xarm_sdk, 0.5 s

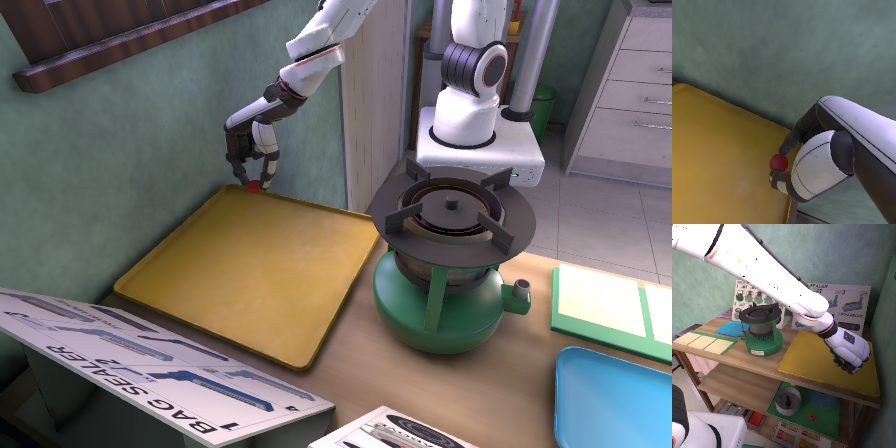R 397 -450 87, 23 -6 -97, -27 -96 0, 13, tips 21 43 176, 22 91 177, 9 63 89, -15 61 80, -31 59 73. Base. Camera 1012 -121 527, -73 -19 -65, -19 98 -6
arm.set_servo_cartesian([396.7, -449.8, 86.6, 179.9, -13.8, -15.4])
arm.set_gripper_position(80)
arm.move_thumb(20.8, 43.3, 176.0)
arm.move_index(21.5, 91.3, 177.4)
arm.move_middle(9.5, 63.5, 89.0)
arm.move_ring(-14.7, 61.0, 79.7)
arm.move_little(-31.0, 59.0, 72.6)
base.move(0.0, 0.0, 0.0)

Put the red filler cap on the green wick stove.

arm.set_servo_cartesian([396.8, -449.7, 133.6, 179.9, -13.8, -15.4])
arm.set_gripper_position(0)
arm.move_thumb(21.7, 51.2, 174.1)
arm.move_index(22.3, 83.4, 175.5)
arm.move_middle(9.4, 63.3, 89.1)
arm.move_ring(-15.1, 61.7, 79.2)
arm.move_little(-30.3, 58.7, 73.2)
base.move(-0.1, 0.0, 0.0)
